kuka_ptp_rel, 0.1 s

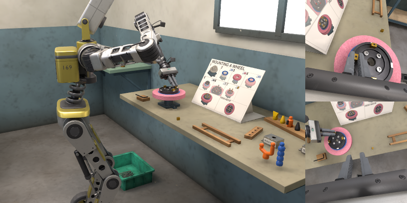R joints 105 44 -67 122 -90 99 63, 404 -126 346, 48 13 -87, 26 -97 0, 20. L joints 70 38 -76 82 -73 48 -46, 555 58 123, 21 -74 -64, -96 -27 0, 10. Torso joints 413. Base. Camera -77 -1739 619, 25 92 -30, 96 -26 0

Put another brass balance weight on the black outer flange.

L: PTP_REL {A1 0.38, A2 -0.18, A3 -0.33, A4 -0.08, A5 -0.39, A6 0.23, A7 0.54}
L: GRIP(24.8)
